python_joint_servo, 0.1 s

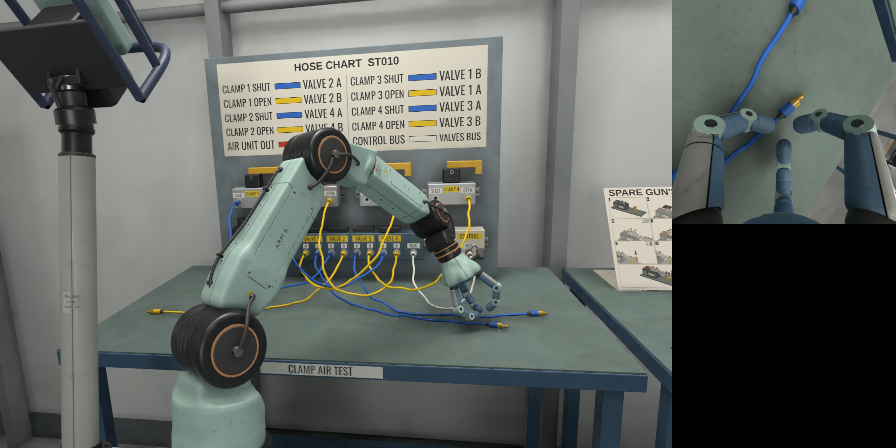R joints 41 27 89 -28 46 144, 363 -471 34, -13 -48 -87, -95 -18 24, 24, tips 0 -20 133, 17 10 133, -17 10 132. Torso joints 151. Base. Camera -699 -310 463, 97 16 -19, 15 -99 -4
arm.servo_j([0.717, 0.474, 1.552, -0.486, 0.796, 2.521])
arm.gripper.move(0.024)
arm.move_thumb(0.000, -0.020, 0.133)
arm.move_index(0.017, 0.010, 0.133)
arm.move_middle(-0.017, 0.010, 0.132)
torso.move(0.151)
base.move(0.000, 0.000, 0.000)

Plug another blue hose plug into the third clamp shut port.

arm.servo_j([0.718, 0.478, 1.556, -0.489, 0.785, 2.524])
arm.move_thumb(0.000, -0.019, 0.132)
arm.move_middle(-0.018, 0.010, 0.133)
